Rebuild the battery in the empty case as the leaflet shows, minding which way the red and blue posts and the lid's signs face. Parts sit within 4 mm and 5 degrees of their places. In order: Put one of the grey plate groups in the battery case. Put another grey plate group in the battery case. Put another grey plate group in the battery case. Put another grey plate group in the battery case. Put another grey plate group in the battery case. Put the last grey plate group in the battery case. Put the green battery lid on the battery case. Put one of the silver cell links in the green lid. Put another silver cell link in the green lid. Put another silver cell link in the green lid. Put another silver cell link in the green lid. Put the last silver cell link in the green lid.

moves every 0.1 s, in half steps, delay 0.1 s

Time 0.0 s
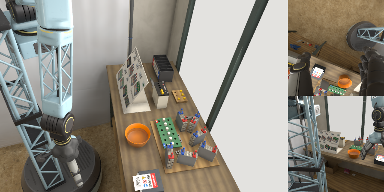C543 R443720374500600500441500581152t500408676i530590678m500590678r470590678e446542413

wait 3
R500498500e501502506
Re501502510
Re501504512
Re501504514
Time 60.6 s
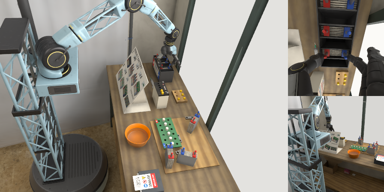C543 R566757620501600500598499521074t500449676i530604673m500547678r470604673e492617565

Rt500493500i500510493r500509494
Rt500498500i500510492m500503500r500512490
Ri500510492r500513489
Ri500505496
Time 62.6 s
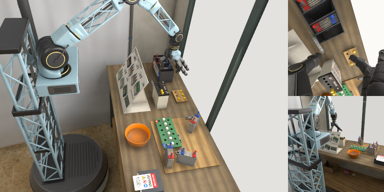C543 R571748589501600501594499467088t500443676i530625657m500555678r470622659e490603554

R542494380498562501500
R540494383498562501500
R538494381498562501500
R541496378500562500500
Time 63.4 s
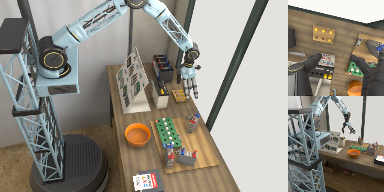C543 R588745539500600501530501405088t500443676i530625657m500555678r470622659e498602538

R542494382500562500500
R540494381500562500500
R540494381498562501500
R540494387498558501500
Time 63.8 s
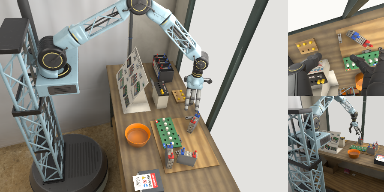C543 R596744513500600501485501401088t500443676i530625657m500555678r470622659e503607529

R536498395500554500500
R530504414499544498500
R520512436499534498500
R512514466500520500500
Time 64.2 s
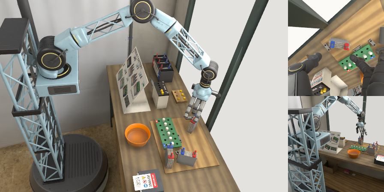C543 R603744493500600501450500413088t500443676i530625657m500555678r470622659e509613521

R505516484498508501500
hold
R500502500499500498500
hold
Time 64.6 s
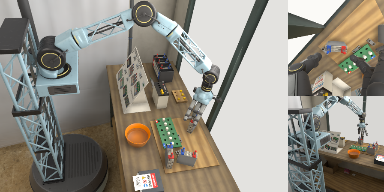C543 R605747490500600500445500417088t500443676i530625657m500555678r470622659e511617519

hold
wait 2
R500500500
hold
hold
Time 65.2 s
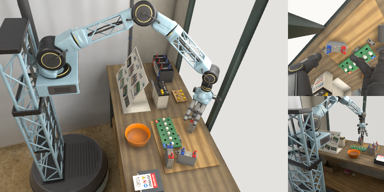C543 R605747490500600500445500417088t500443676i530625657m500555678r470622659e511617519

R499506498
R497512497t500502500m500498500r500502498
R496522495t500501500
R496530495t500507500i500497503m500489500r500501499
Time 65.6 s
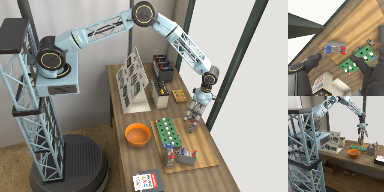C543 R604749489500600500445500417087t500444676i530625657m500554678r470622660e511617519

R499532496500502500500t500501500i500500501m500499500r500503497
R499530498t500504500m500495500
R500522500t500501500i500501499m500503500r500505496
R498514501t500501500
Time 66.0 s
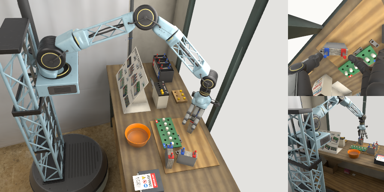C543 R604755489500600500444500417078t500447676i530624658m500549678r470621660e513621519

R498508501t500499500
Rm500501500r500501499
R500500500i500502498
Rt500502500m500498500
Rt500505500m500495500
Rt500509500i500502498m500491500
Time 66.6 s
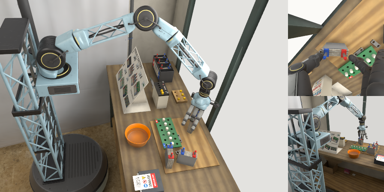C543 R604756489500600500444500417080t500447676i530623659m500551678r470625657e513622518

Rt500499500m500489500
Rt500503500i500501499m500497500r500499501
Rt500510499i500499501m500487498r500496504
Rt500521497i500496503m500474494r500493506
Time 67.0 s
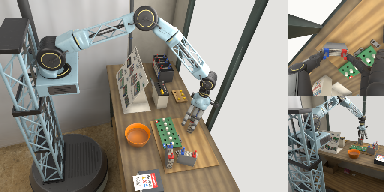C543 R604756489500600500444500417071t500449676i530622660m500543678r470625657e513622518

Rt500526495i500493506m500467490r500492507
Ri500492506r500490507
Rt500529494i500492506m500463489r500493505
Ri500492506r500494504
